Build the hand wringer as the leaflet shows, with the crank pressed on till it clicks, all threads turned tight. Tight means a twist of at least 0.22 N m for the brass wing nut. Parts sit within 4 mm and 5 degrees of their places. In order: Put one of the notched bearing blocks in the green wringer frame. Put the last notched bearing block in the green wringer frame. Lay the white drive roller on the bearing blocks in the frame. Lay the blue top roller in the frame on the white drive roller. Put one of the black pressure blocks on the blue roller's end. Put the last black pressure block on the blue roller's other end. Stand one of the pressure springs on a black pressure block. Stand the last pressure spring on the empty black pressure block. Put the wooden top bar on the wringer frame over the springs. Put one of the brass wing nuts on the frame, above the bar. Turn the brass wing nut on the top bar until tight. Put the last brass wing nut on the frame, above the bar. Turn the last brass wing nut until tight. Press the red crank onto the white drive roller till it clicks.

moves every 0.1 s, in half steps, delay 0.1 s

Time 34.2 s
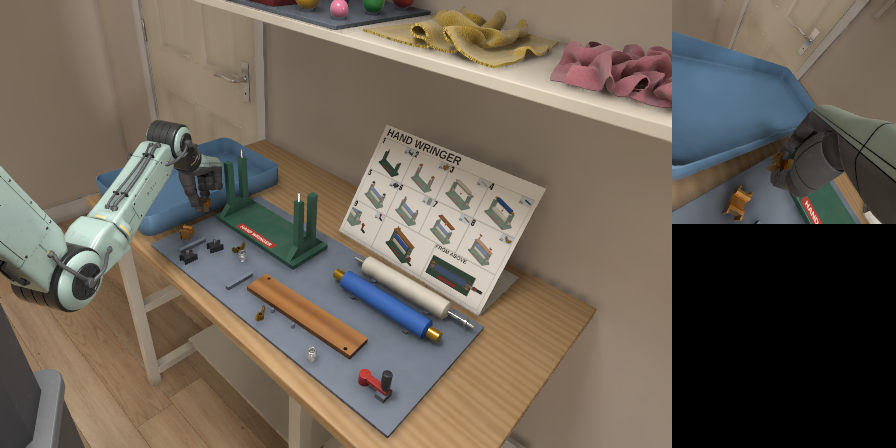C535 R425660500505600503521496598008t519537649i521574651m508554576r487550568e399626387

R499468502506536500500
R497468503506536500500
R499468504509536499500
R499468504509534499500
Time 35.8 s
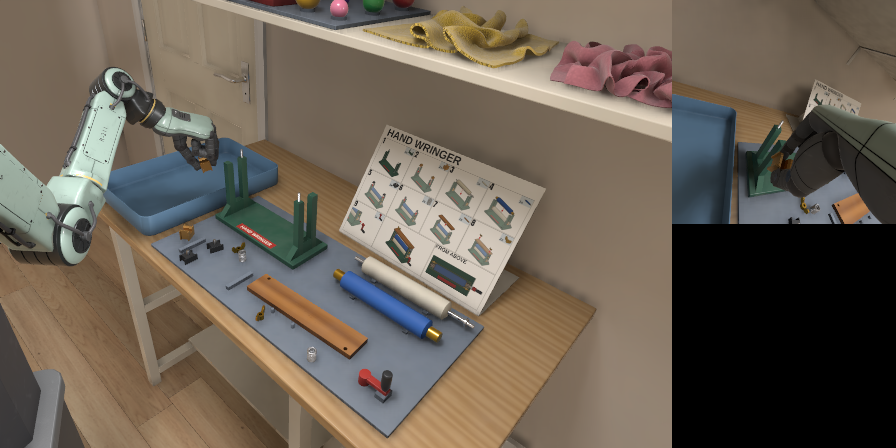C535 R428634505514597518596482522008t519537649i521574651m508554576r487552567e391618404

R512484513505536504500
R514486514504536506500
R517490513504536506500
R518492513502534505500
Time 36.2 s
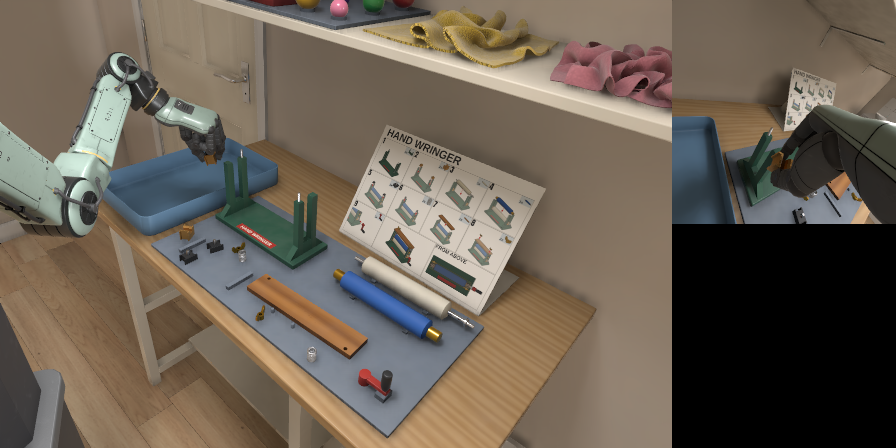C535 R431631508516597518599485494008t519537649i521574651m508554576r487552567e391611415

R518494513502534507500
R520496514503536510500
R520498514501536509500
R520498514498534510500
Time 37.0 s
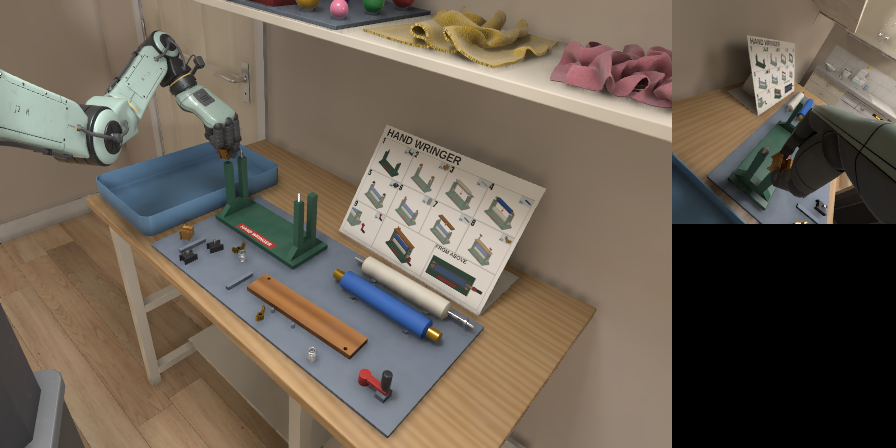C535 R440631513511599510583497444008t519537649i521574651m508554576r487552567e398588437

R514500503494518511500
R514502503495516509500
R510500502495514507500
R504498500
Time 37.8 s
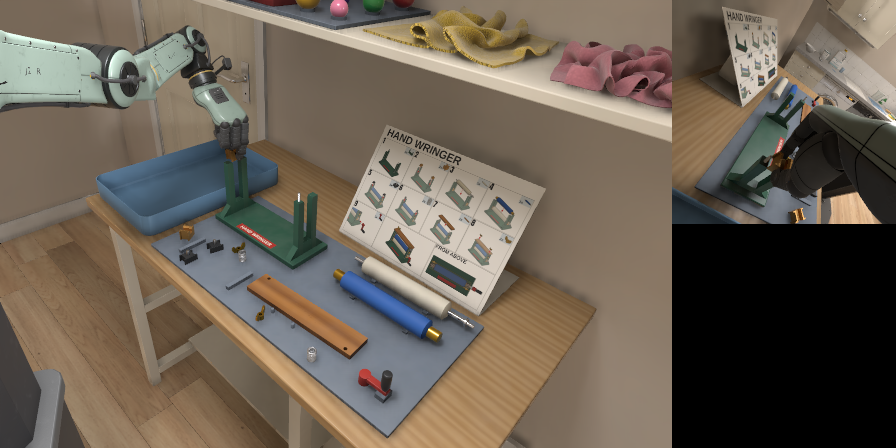C535 R444632514503600503571500429008t519537649i521574651m508554576r487552567e404568446

R504512501502502501500
R502516501
R501520498503500499500
R498522499507500494500
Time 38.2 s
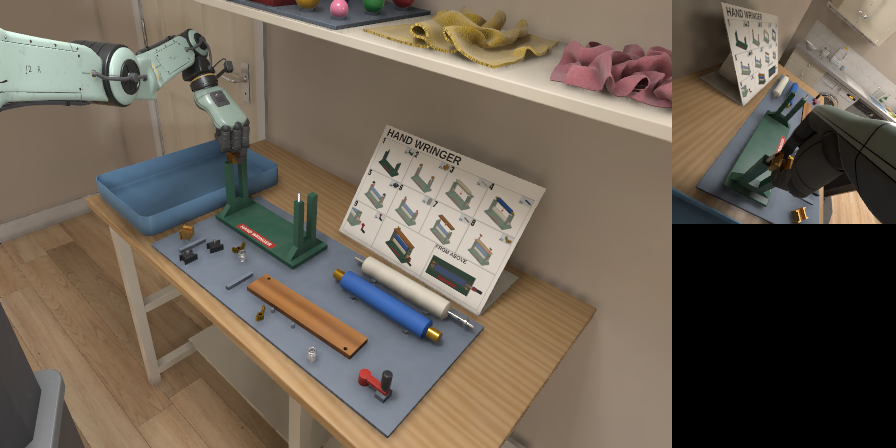C535 R444634514502600503570501429008t519537649i521574651m508554576r487552567e405567447

R498528499511500489500
R496522499514500486500
R497510497517500483500
R498506495519500484500
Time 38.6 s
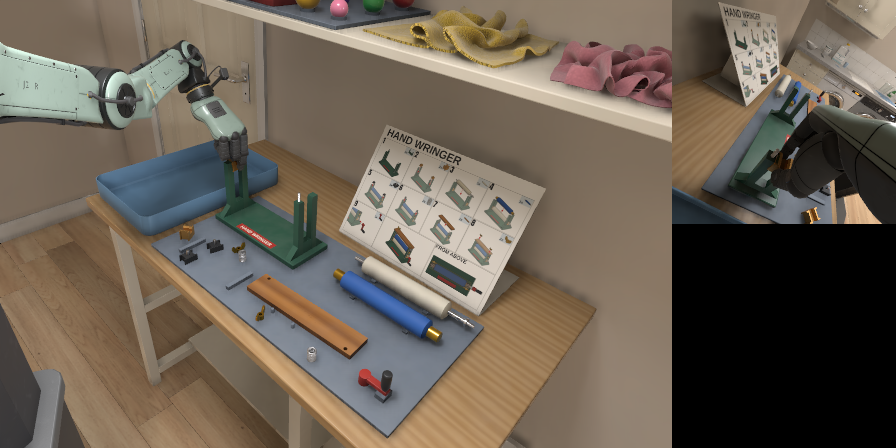C535 R444639514509599510570501429008t519537649i521574651m508554576r487552567e402578442

R496506494522500481500
R496508494526500476500
R496510494529500475500
R494510493529500475500
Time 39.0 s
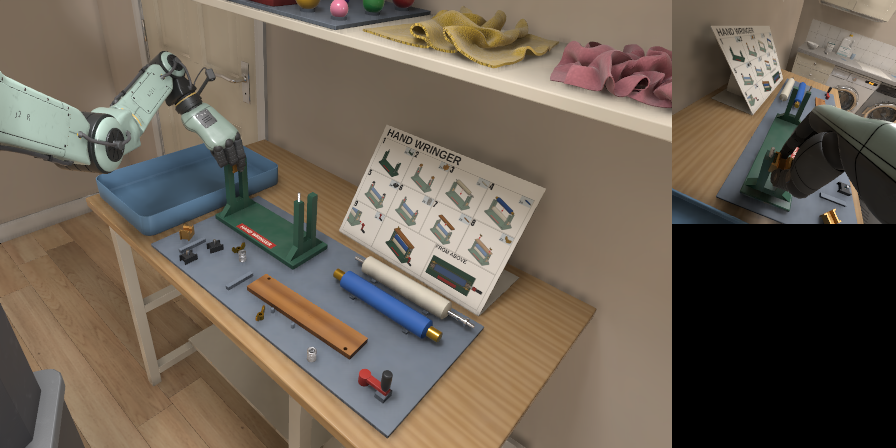C535 R444640514524593527570503429008t519537649i521574651m508554576r487552567e397594432

R496510494527500474500
R495512496527500474500
R495520496526500476500
R495530496522500481500
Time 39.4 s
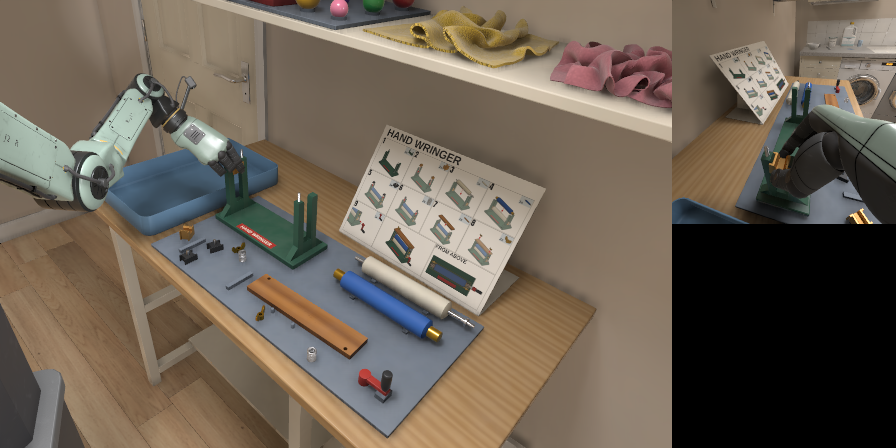C535 R444642513541579546571504430008t519537649i521574651m508554576r487552567e392606421

R499546497512500490500
R500560500
R500564500
R500560500500500500500
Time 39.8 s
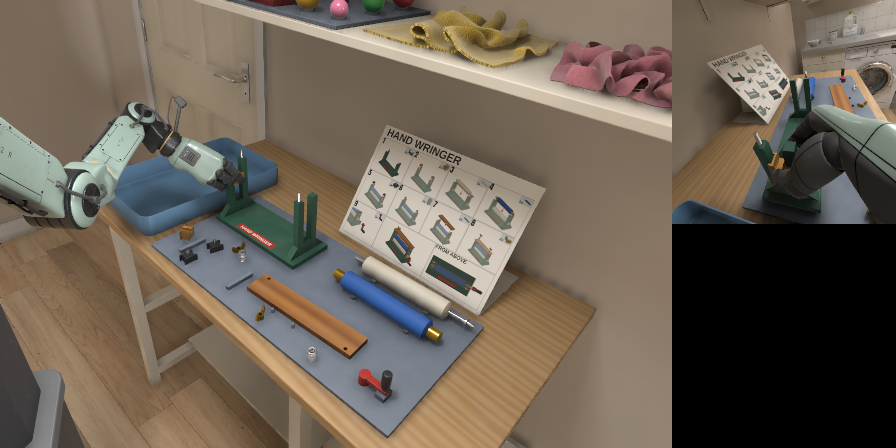C535 R444651513547570553571505430008t520537649i521574651m508554576r487552567e391610416

R500546500
R498530499
R499516497
hold
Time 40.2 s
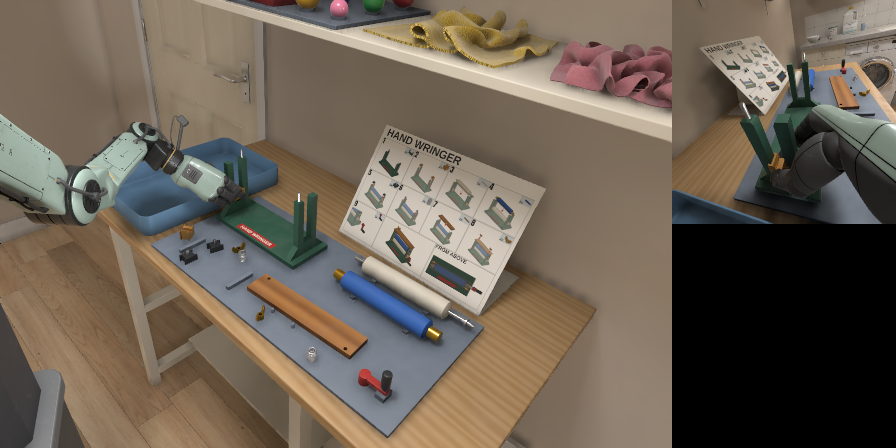C535 R444661513548570553571505430008t519537649i521574651m508554576r487552567e391609418

hold
R500500500t499494500i500502500
hold
Rt499493500
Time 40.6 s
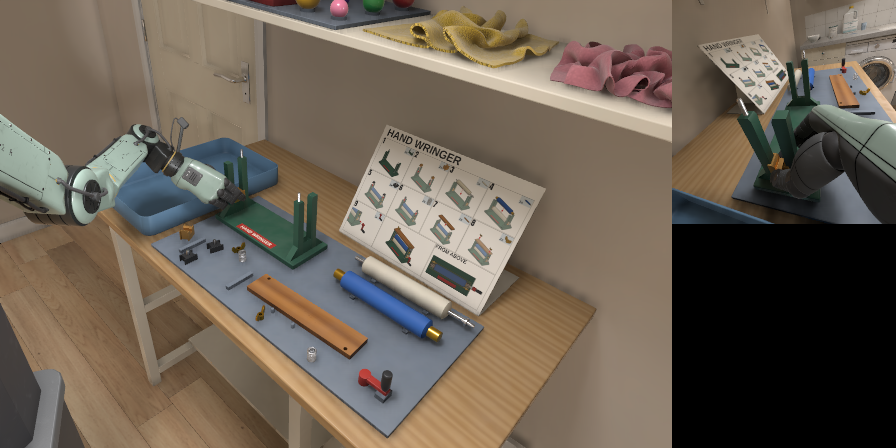C535 R444662513548570553571505430008t519536649i521574651m508554576r487552567e391609418

Rt499493500i499502500
Rt499497500i499502500
Rt499500500i501503500
Rt500501500i501503500
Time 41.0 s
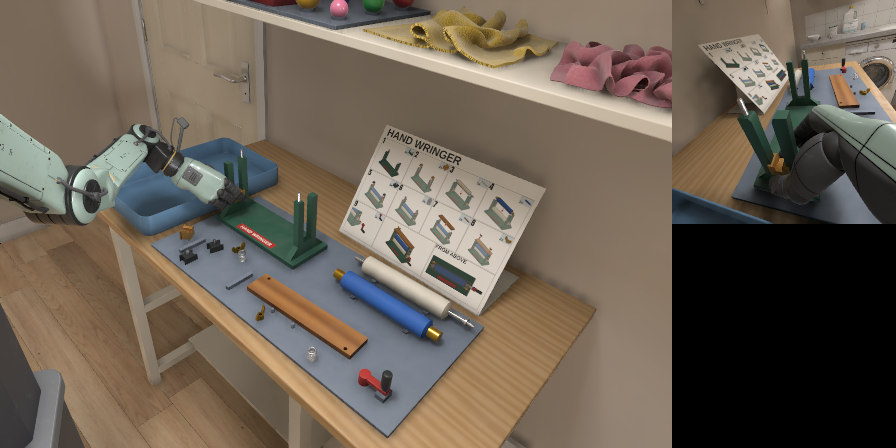C535 R444662513547570553571505430018t518528649i521576651m508554576r487552567e391609418

hold
Ri501503500
hold
Ri501503500
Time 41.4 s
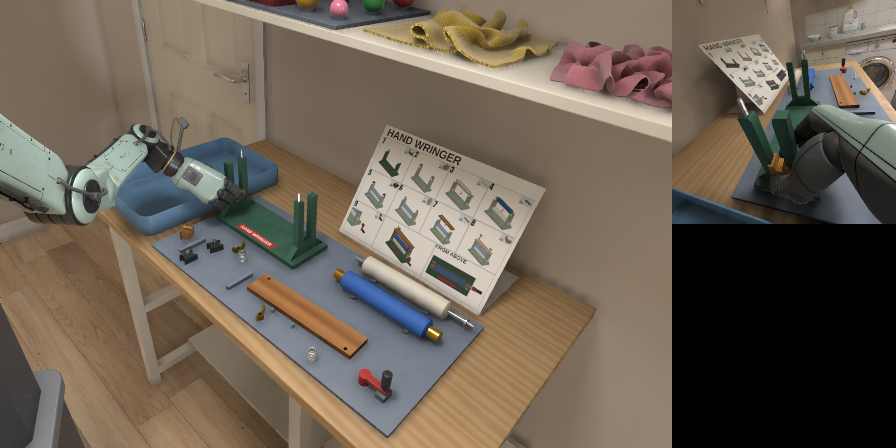C535 R444662513547570553571505430019t518529649i522580651m508554576r487552567e391609418

Ri501503500
R497496497i501503500
R483482483i501503500
R468468465i502503500
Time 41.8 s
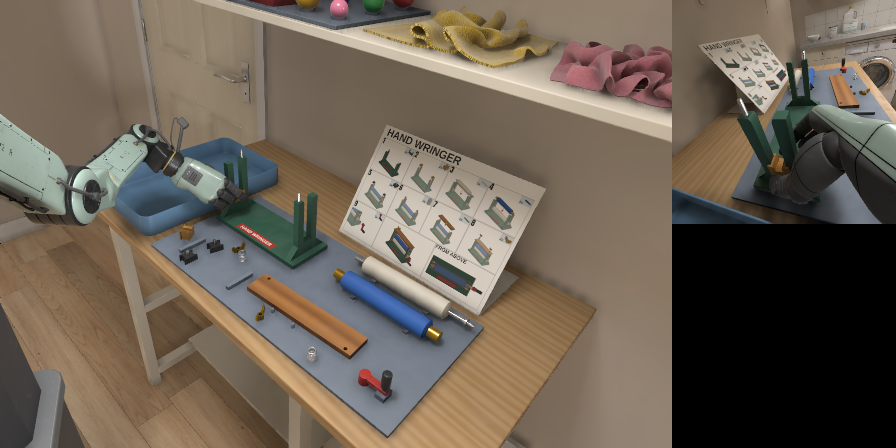C535 R443662513547570553571505430021t518528649i523584651m508554576r487552567e391609417

R457458454
R455456449i502503500
R453470448494490500500i502501500
R457488450488480504500
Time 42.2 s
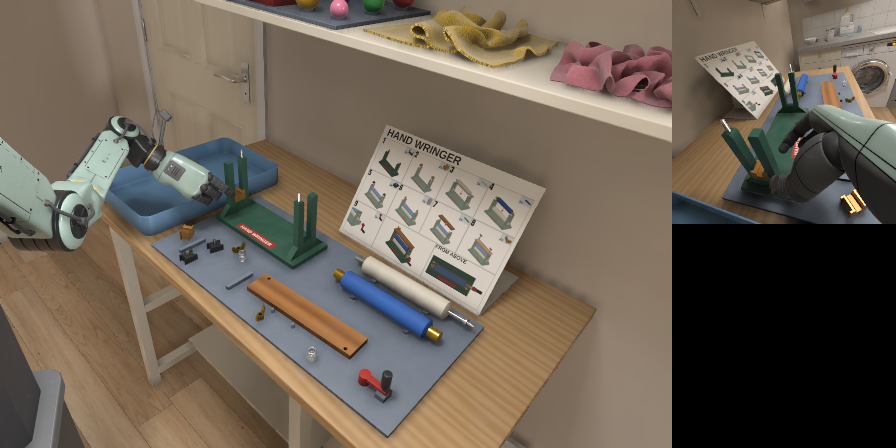C535 R435654504547570553572505430023t518528649i525587651m508554576r487552567e387617407

R465508457485474505500
R471520463483470506500
R474526467481468506500
R473526469481468506500
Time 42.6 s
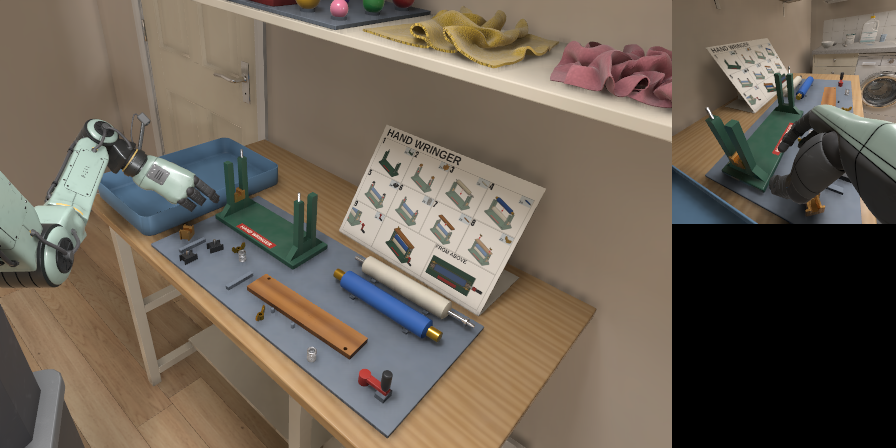C535 R427654495536576553582502442023t518528649i527587651m508554576r487552567e386624393

R473526469483470506500
R473526470483470506500
R475524471483470506500
R479522475485474507500
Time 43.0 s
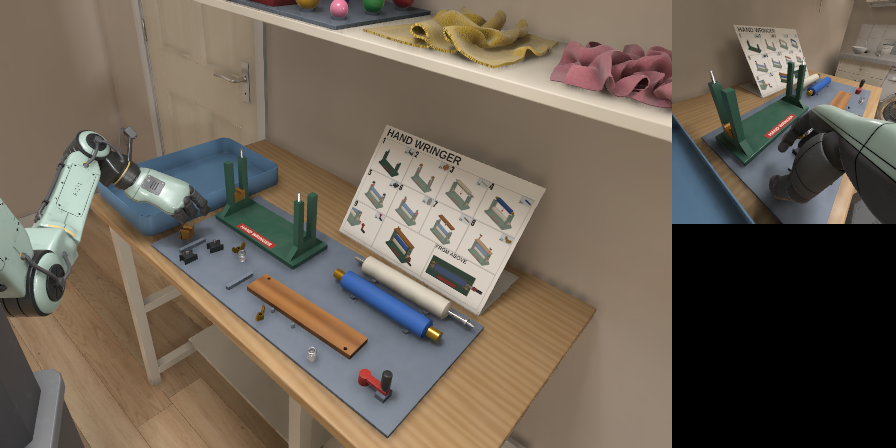C535 R420661487518586548594499466023t518528649i527587651m508554576r487552567e387628382

R489514485492486503500
R495504496497496501500
R498500499
hold
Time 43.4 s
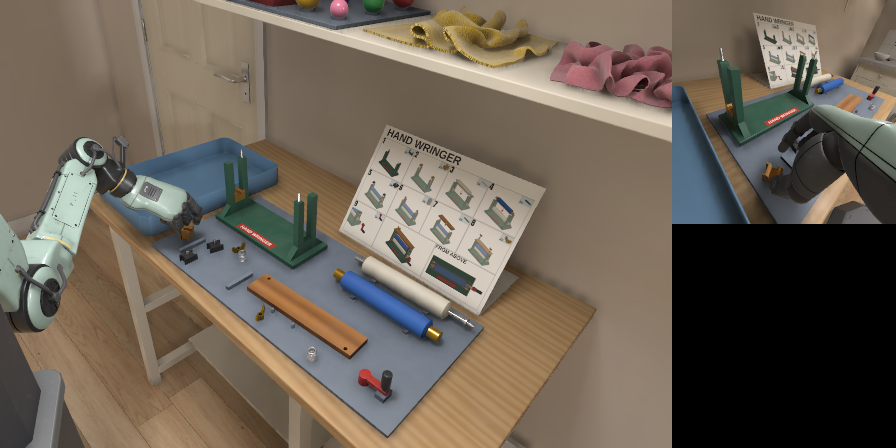C535 R416664483510590543598500478023t518528649i527587651m508554576r487552567e387630377

R502502501t502502500i495501499m500499513r500496513
R503518503i493498499
R503532508500498500500
R503534508i497497500
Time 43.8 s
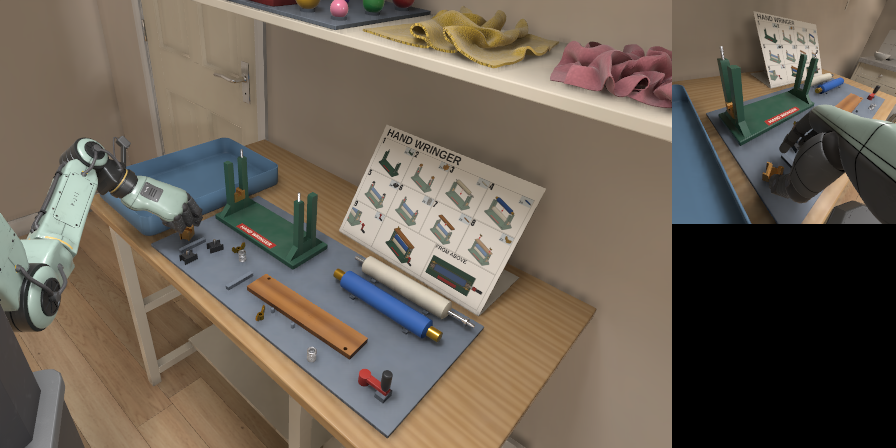C535 R416665483510590543598500478021t519530649i522587650m508552586r487548577e388630377

R502530507i500496500
R502526507t500499500i500499500
R500524504t500504499i500497499r500500499
R501514503t500501500i500499500r500501500
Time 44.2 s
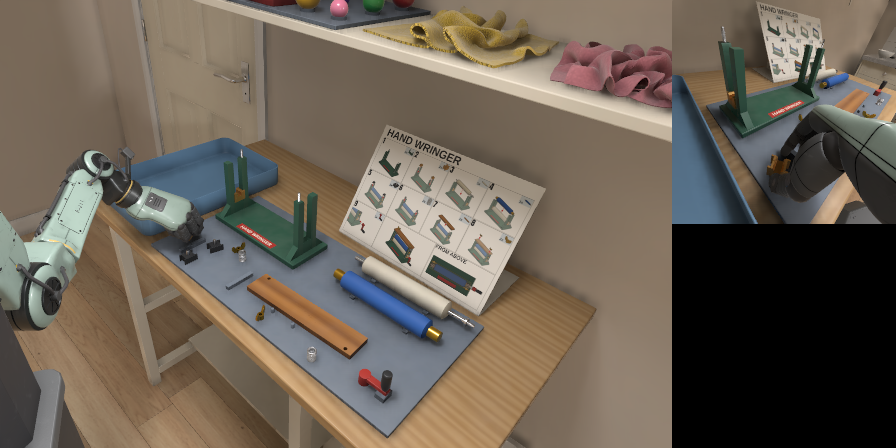C535 R417672485510590543598500479019t520530649i520584650m508553589r487548580e388629378

Rr500500499
Rt500504499i500496499m500500499r500500498
Rt501509498i501490498m500500496r500500496
Rt501507499i501493499
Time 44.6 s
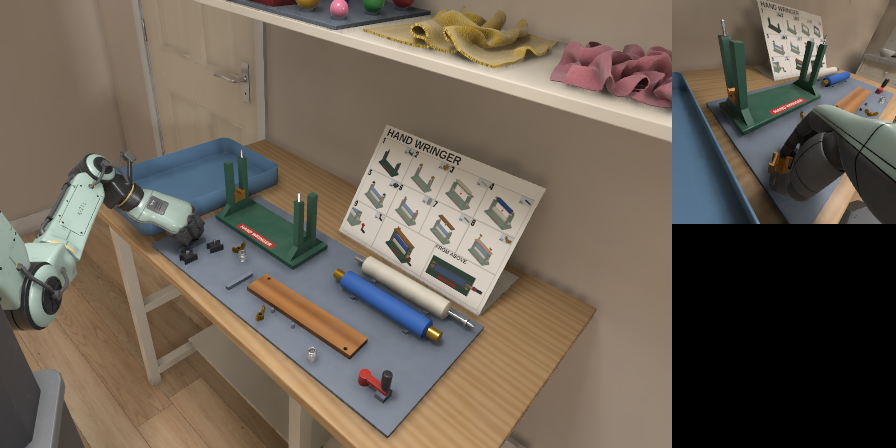C535 R417674485509590543598500479014t520533648i520581649m508553588r487548578e388629378

Rt501506499i501494499m500500496r500500496
Rt500505499m500500496r500500497
Ri500496499m500500496r500500497
Rt500507499i500494499m500500496r500501497
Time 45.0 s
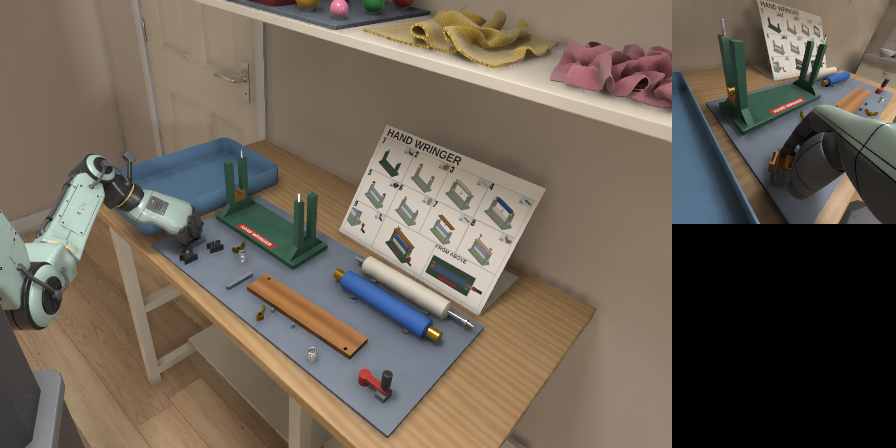C535 R417674485510590543598500479008t520537647i521576649m508553583r487549574e388629378

Ri501493499m500500496r500501497
Rt501508499r500501497
Rt501508498i501492498m500500497r500501497
Rt501509498m500501497
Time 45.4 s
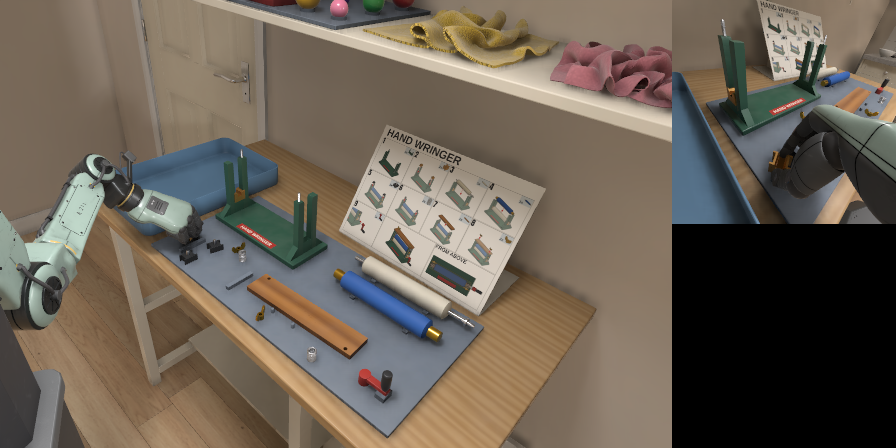C535 R417674485510590543598500479007t520538648i521576649m509553578r487550570e388629378

Ri501491498r500501498
Rr500501499
hold
hold
R500474500
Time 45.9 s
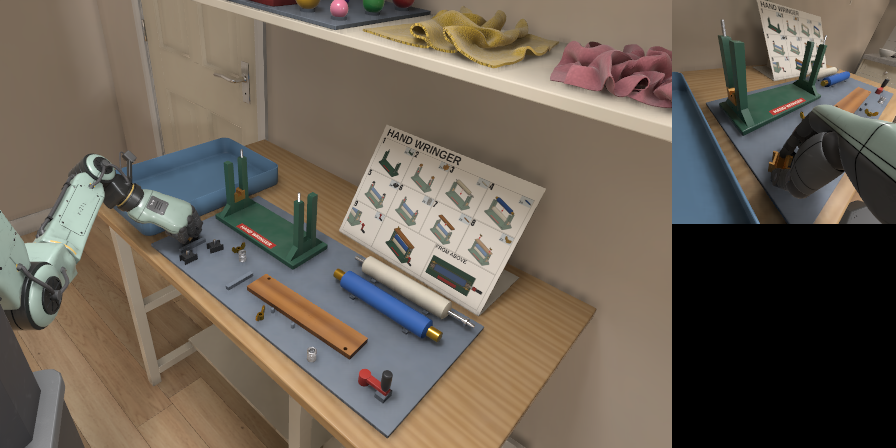C535 R417674485510590543598500479008t520538648i521575649m509554576r487551568e388629378

R504448500
R523436502501504498500
R544434504501510496500
R564438507500516494500
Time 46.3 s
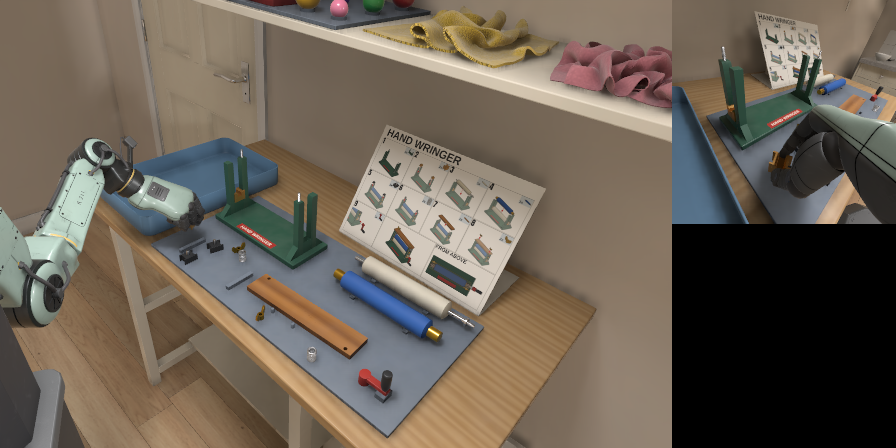C535 R419665485511590543597499478008t520538648i521576649m509554576r487551567e388629379

R577442510499518491500
R584444508501520492500
R586444505501520492500
R587446501502520494500
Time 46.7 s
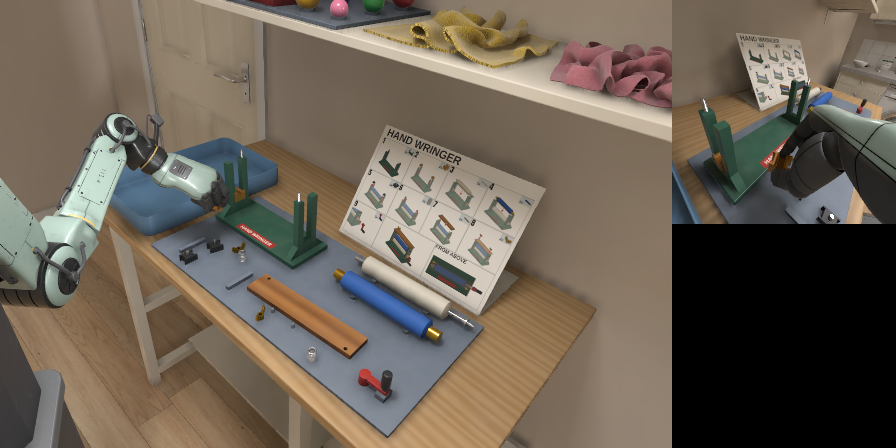C535 R438650487522588541593494463008t520538648i521576649m509554576r487551567e391627387

R589450497504520495500
R590452493504520495500
R589456491505522498500
R589458484506522500500
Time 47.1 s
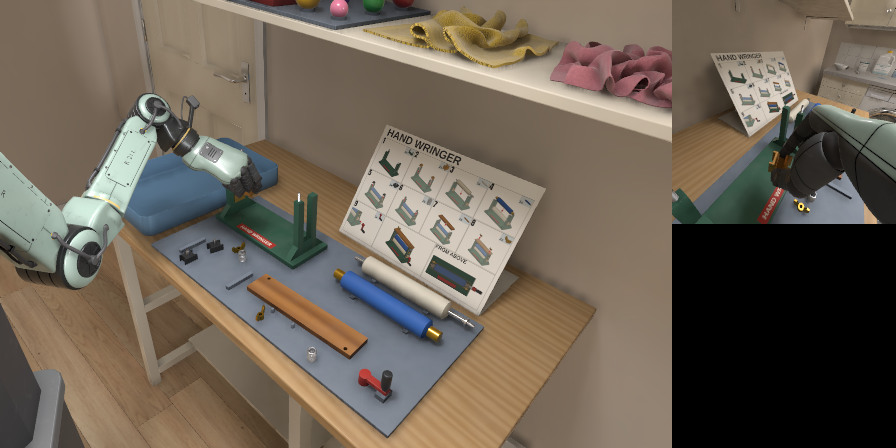C535 R456641487529587539587493452008t520538648i521576649m509554576r487551567e397623395

R591462479507522503500
R593466475509522504500
R590470472509522505500
R572482467502516507500
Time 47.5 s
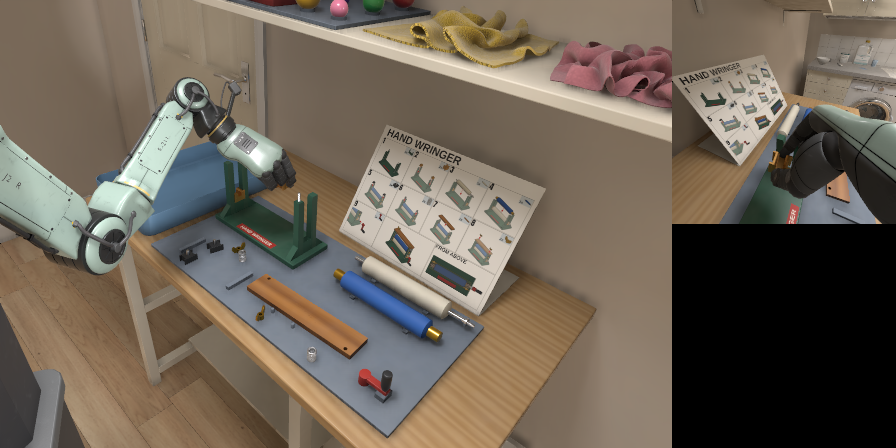C535 R479632482534585539577499436008t520538648i521576649m509554576r487551567e406619401

R551494461495512507500
R532502461491508507500
R520508465489504507500
R510506480494502504500
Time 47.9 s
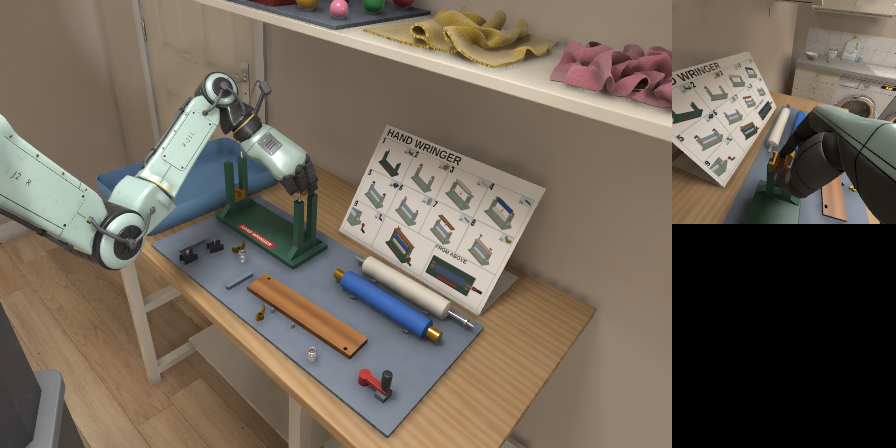C535 R489631473532589533571501430008t520538648i521576649m509554576r487551567e413617402

hold
R500500500
R500500500498500499500
hold
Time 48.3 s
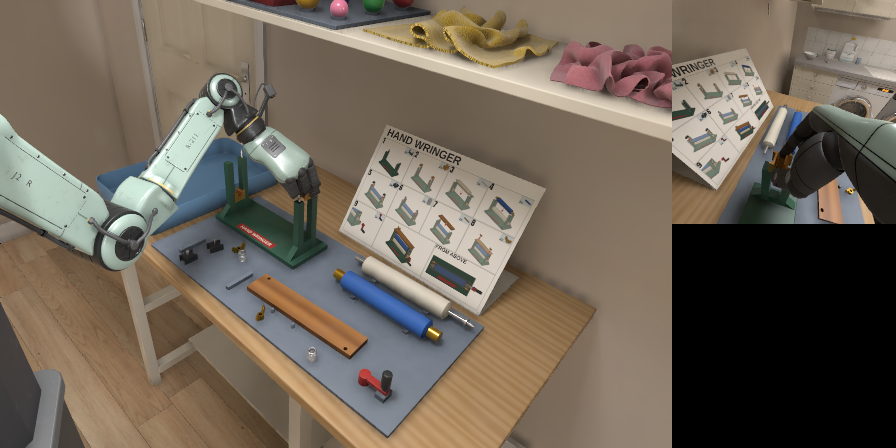C535 R490632472531590531571500429008t520538648i521576649m509554576r487551567e414617402

hold
R496504500
R496510500499498497500
R496518499
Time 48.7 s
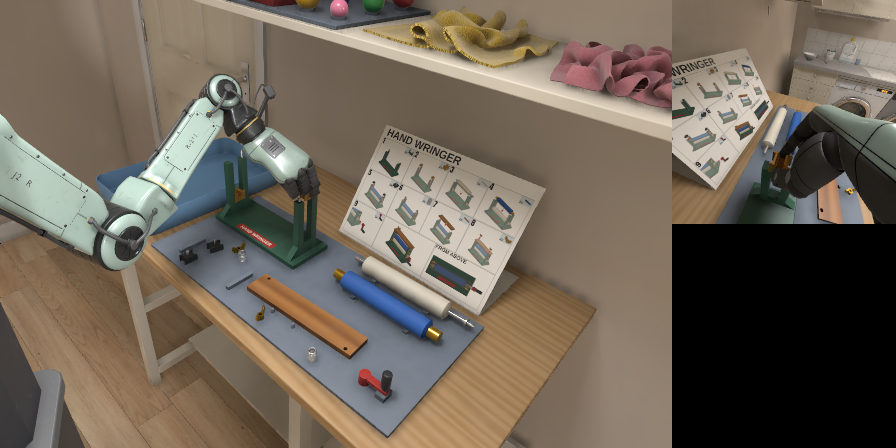C535 R490633472531590531571500429008t520538648i521576649m509554576r487551567e414617402

R498522499501500498500
R498524499509500493500
R497526497518500486500
R496524494523500479500
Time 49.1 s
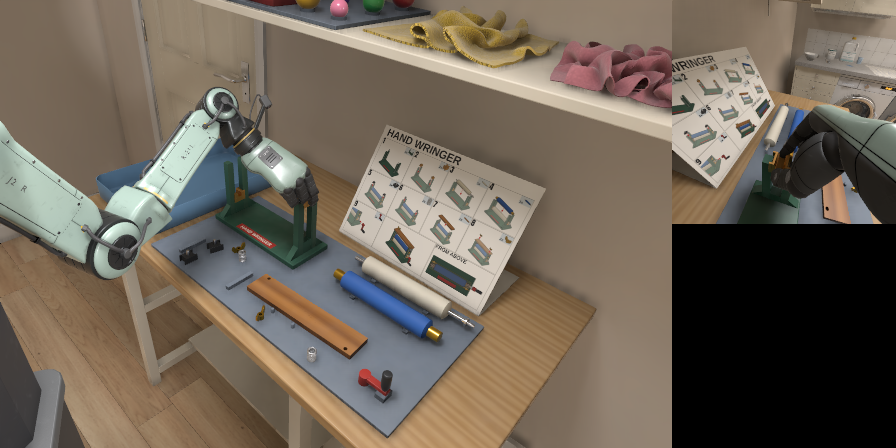C535 R490638472535587535571499430007t520538648i521576649m509554576r487551567e412619399

R496522494526500478500
R495530496523500479500
R497540497519500484500
R499552497510500491500
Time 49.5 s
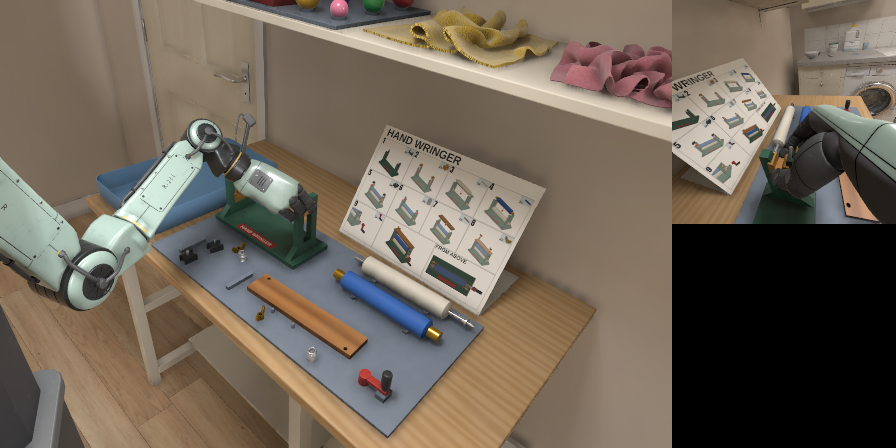C535 R489643471548573549571500430008t520538648i521576649m509554576r487551567e405625388

R499562497503500497500
R498562499
R500556500
R500542500
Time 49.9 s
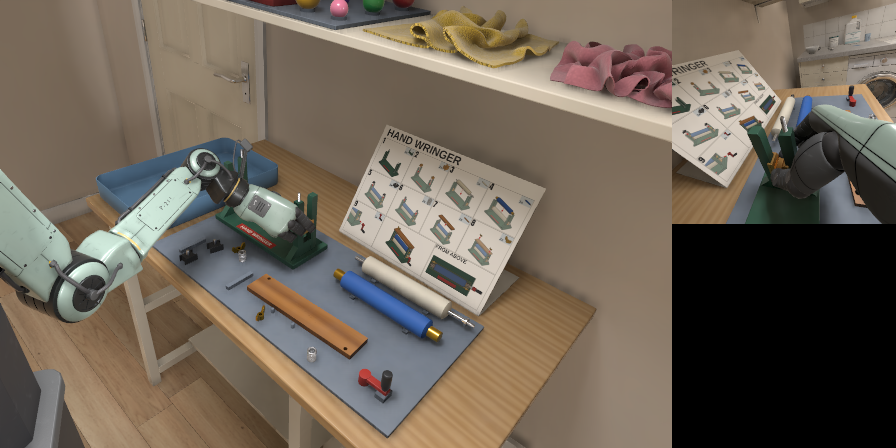C535 R489656471549571551571501430007t520538648i521576649m509554576r487551567e403627383

R498530499
R498514499
hold
R501500498
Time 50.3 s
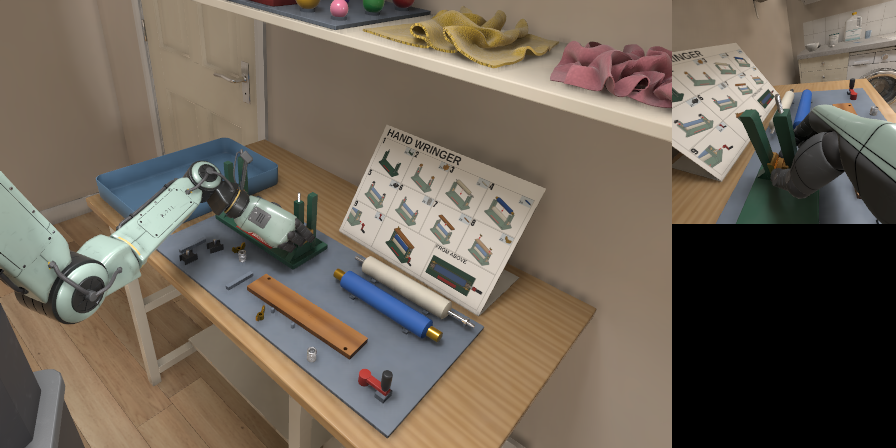C535 R489662471549570551571501430007t520538648i521576649m509554576r487551567e403627383

hold
Rt499494500i500502500
hold
Rt500493500i500503500
Rt499493500
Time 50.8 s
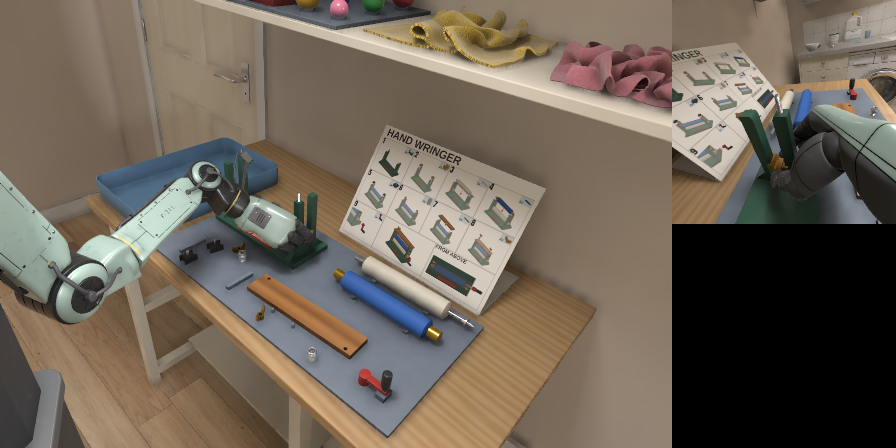C535 R489662471549571551571501430012t519534648i521577649m509554576r487551567e403627383

Rt499496500i501503500
Rt499499500
Ri501503500
Ri501503500
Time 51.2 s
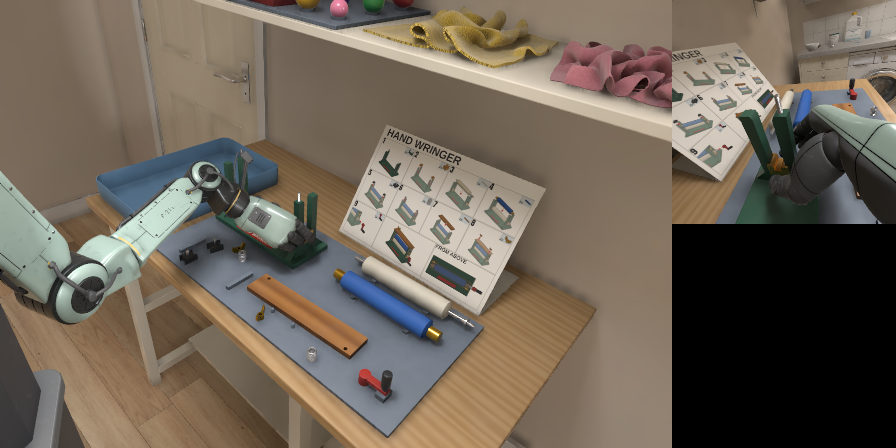C535 R489662471549571551571501430019t518528648i522580649m509554576r487551567e403627383

Ri501503500
Ri501504500
Ri501504500
Ri501503500
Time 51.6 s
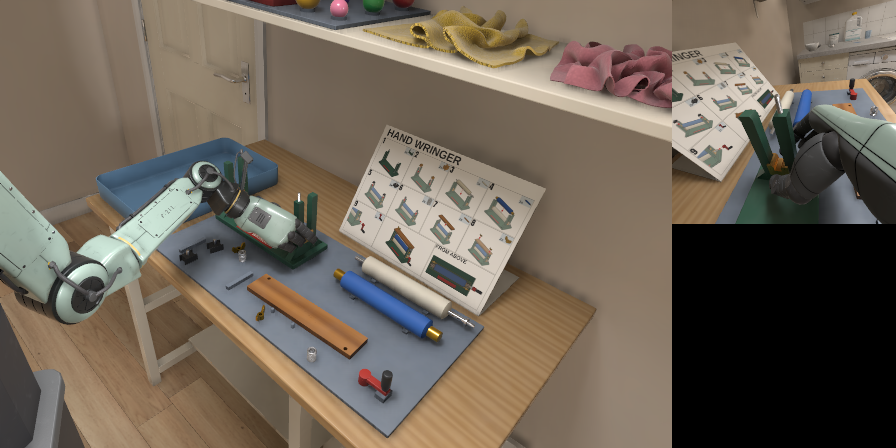C535 R489662471549571551571501430020t518529648i523584649m509554576r487551567e403627383

Ri502501500
R497498497
R485484484
R472468468i502500500
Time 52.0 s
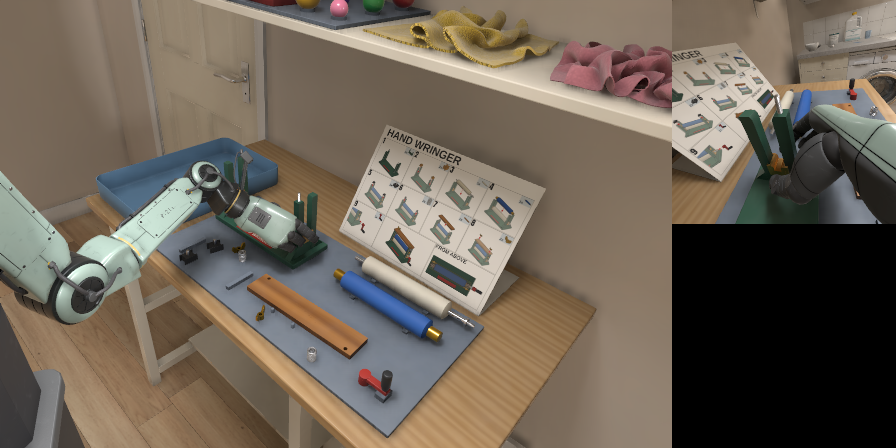C535 R489662471549571551571501430022t518529648i525586649m509554576r487551567e403627382

R461458455
R456456451
R460462459
R471470470
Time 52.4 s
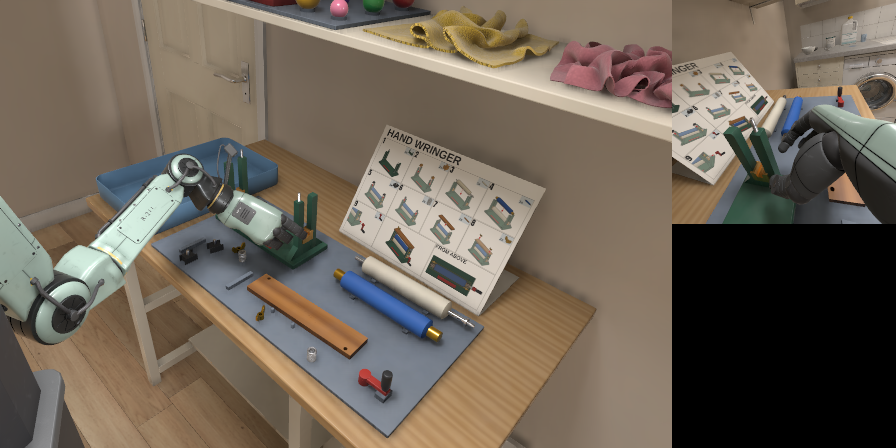C535 R481653462549571551571501430022t518529648i527586649m509554576r487551567e398630373

R485484484
hold
hold
hold
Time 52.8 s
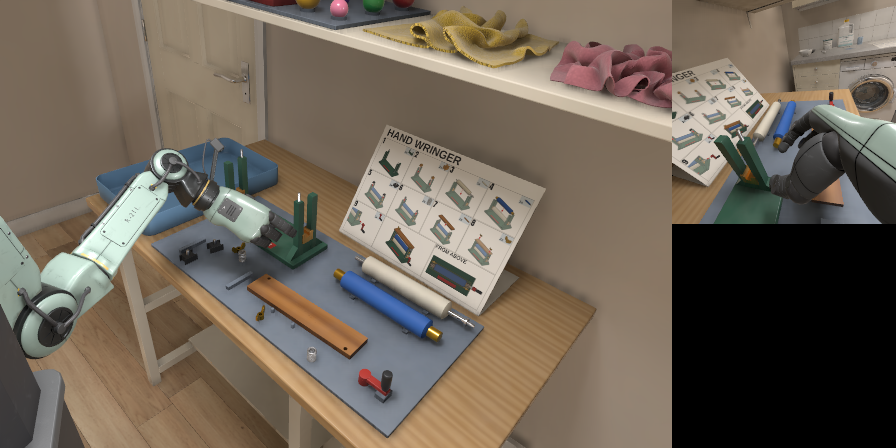C535 R477649458549571551571501430022t518529648i527586649m509554576r487551567e396631369

hold
Rt500495502i501506502m500499505r500500501
Rt500485502i501519503m499499528r500494514
Rt501471502i500526502m497525562r499502550
Rt502467499i500531498m497555565r497539574
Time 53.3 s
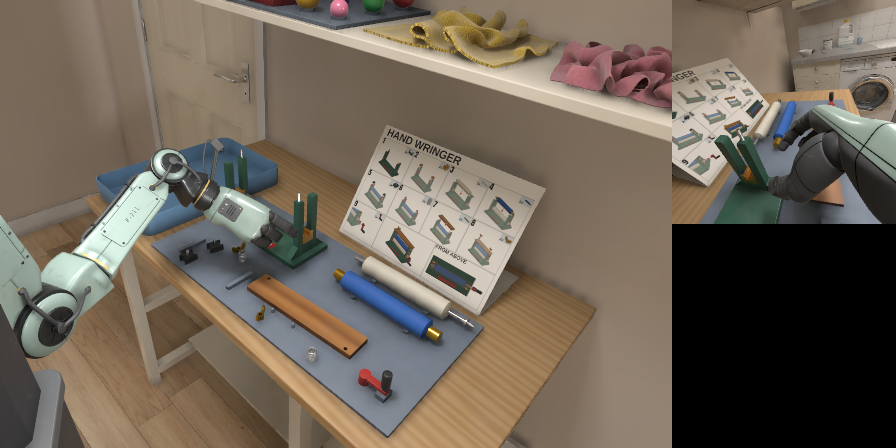C535 R477649458549571551571501430030t518523650i527594652m508551584r487549571e396631370

Rm498564542r493571561
Rt501486497i500511497r497572527
Rm500519501r502541502
Rm500513500r502517497
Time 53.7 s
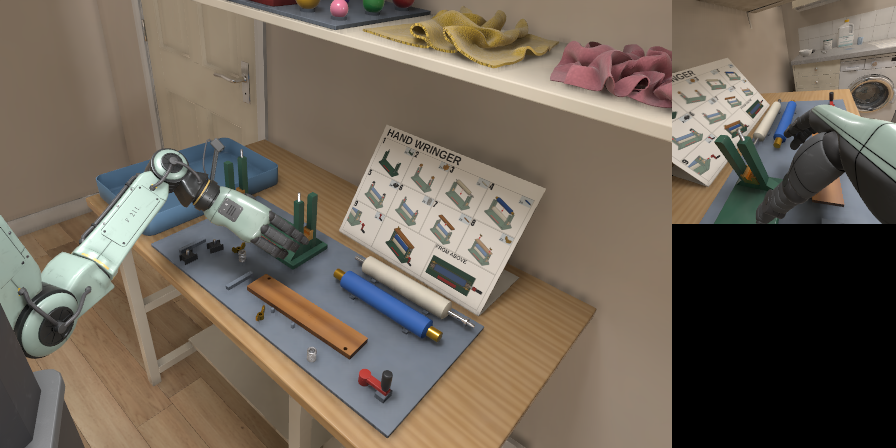C535 R477649458549571551571501430108t520491649i527624649m505612650r482609648e396631370

hold
hold
Rm500502500
hold
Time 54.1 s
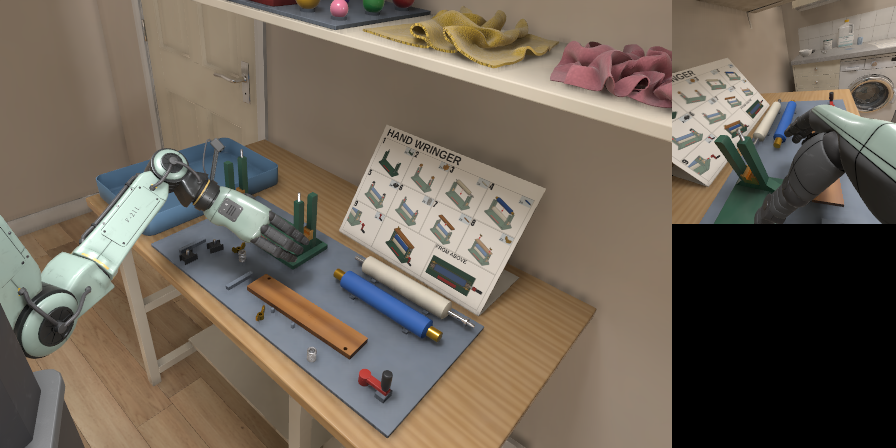C535 R477649458549571551571501430115t520487648i527625649m505625650r483626645e396631370

R511502498496494499500t500507501i500493501m500497500r500496500
R533504493488482498500t500511501i500490501m500493500r500492500
R549504489484472498500t500513501i500488501m500490500r500490500
R556504487482468496500t499511500i500490500m500489500r500489500
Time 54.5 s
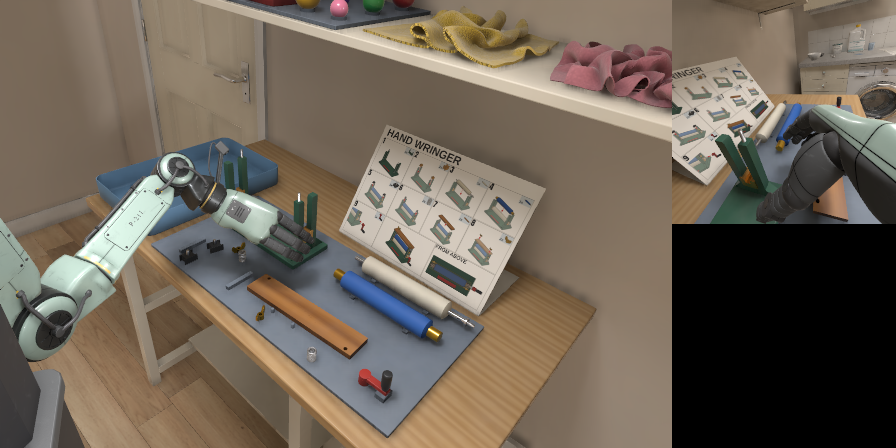C535 R482650457545573551577496437103t520496649i527616650m505621650r484620645e396631368

R556504487482468496500t499510500i500490500m500489500r500489500
R554506486482468497500t500510500i500489500m500489500r500489500
R554506488481468495500t500511500i500489500m500489500r500490500
R555506489481468495500t500511500i500489500m500489500r500490500
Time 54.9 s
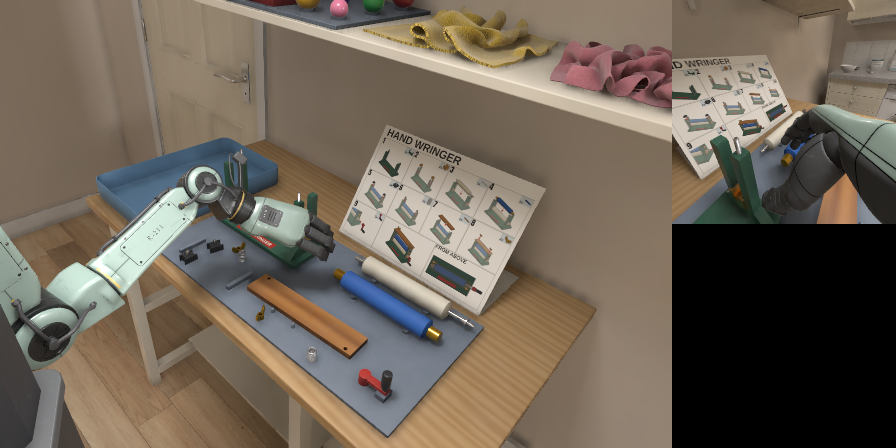C535 R494652454534579550590487459076t519509649i527603650m505606650r484606645e398632365

R555506489482468496500t500510500i500489500m500489500r500489500
R557504490482468496500t500508500i500495500m500489500r500490500
R557504490481468495500t500501500i500496500m500495500r500495500
R555504489480468497500t500502500m500496500r500497500
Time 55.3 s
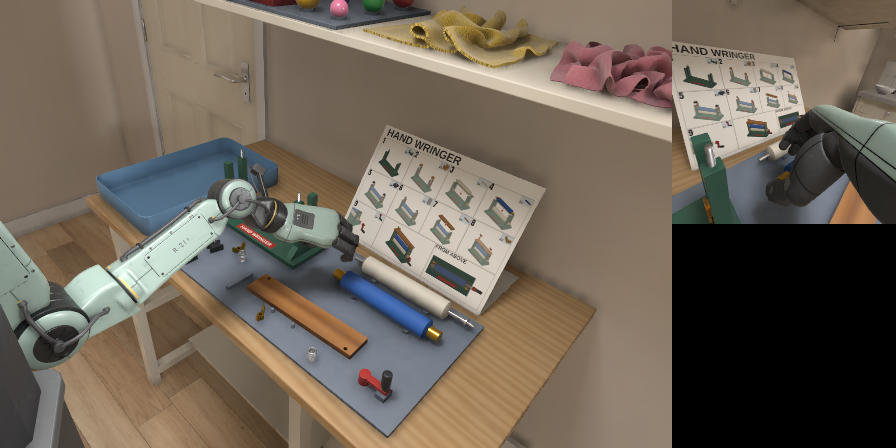C535 R506653452525585546597480485052t519521649i527592650m505592650r484593645e402631366

R555506489482468497500i500497500m500499500
R555506489482468496500t500500499i500499500r500499500
R555506489482468496500t500500499r500499500
R555506491480468497500t500501500i500501500m500499500
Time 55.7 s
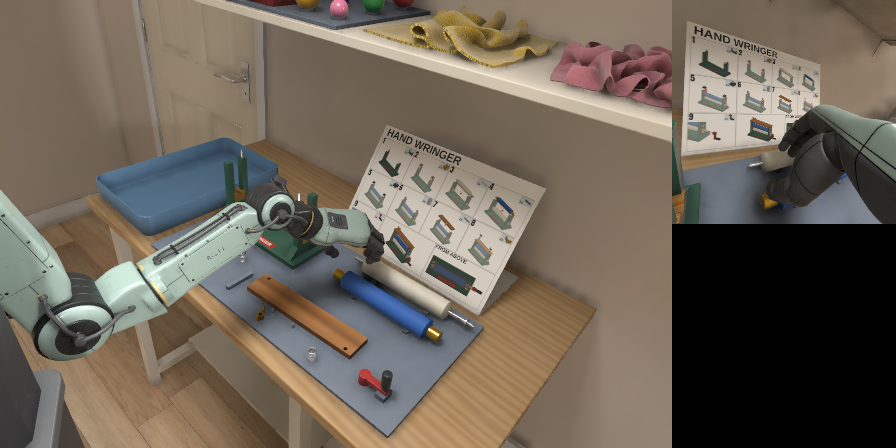C535 R517655449517591538596477513050t520521648i527589650m505591650r484592645e411629369

R555504491480468497500
R555504491482468496500
R553506490482468496500
R553506490481468495500
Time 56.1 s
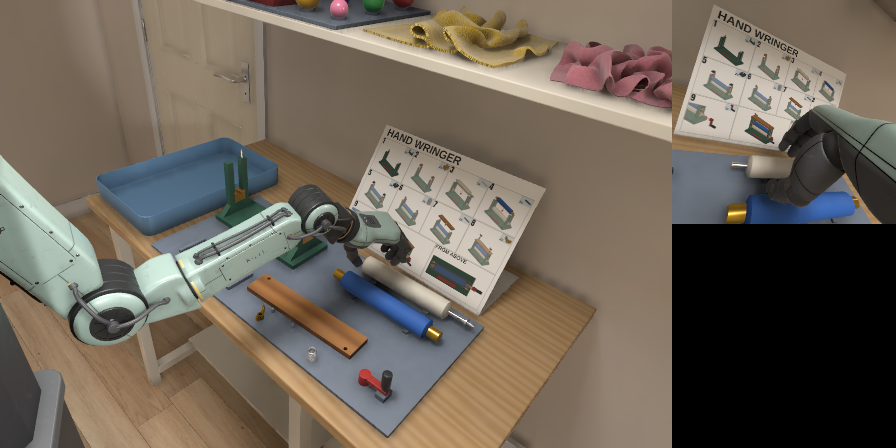C535 R529656447511595528589479539049t520522649i527590650m505590650r484591645e423625372

R555506491481468495500
R553506490482468497500
R552504492482468497500
R548504492482470496500
